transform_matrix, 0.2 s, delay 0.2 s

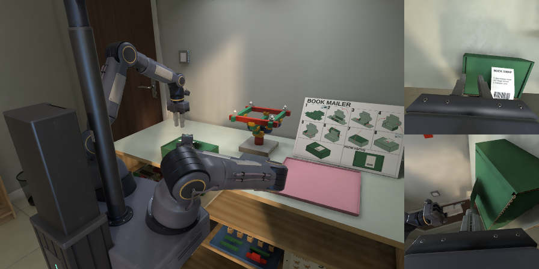R 437 88 123, 79 59 -17, -20 -1 -98, 0. L 532 207 161, 0 0 -100, -2 -100 0, 28. Base. Camera -378 -575 579, 76 54 -37, 56 -82 -4
right matrix: 0.584 -0.202 0.787 0.437 -0.805 -0.014 0.593 0.088 -0.109 -0.979 -0.171 0.123; gripper: 0.000
left matrix: 1.000 -0.022 0.003 0.532 -0.022 -1.000 0.002 0.207 0.003 -0.002 -1.000 0.161; gripper: 0.028
base: 0.000 0.000 0.000

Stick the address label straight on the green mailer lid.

right matrix: 0.584 -0.202 0.786 0.436 -0.804 -0.014 0.594 0.087 -0.109 -0.979 -0.170 0.117
left matrix: 1.000 -0.022 0.003 0.531 -0.022 -1.000 0.003 0.197 0.003 -0.003 -1.000 0.156
